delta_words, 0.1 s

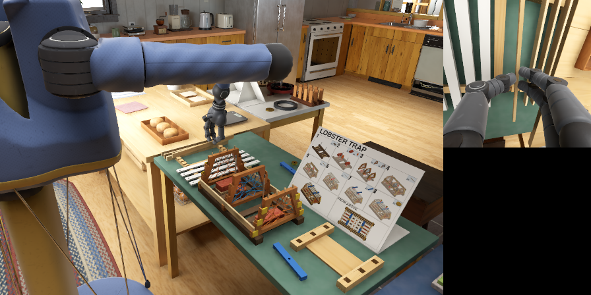R -29 707 1482, -12 98 17, -59 -21 78, 1, tips 0 -12 176, 15 11 178, -15 11 178. Camera 1575, 1 45 89, 100 -1 0

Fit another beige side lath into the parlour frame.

R right 20 up 50 near 33 tipnear 1 ccw 10 close 1t500523488i500482492m500481491
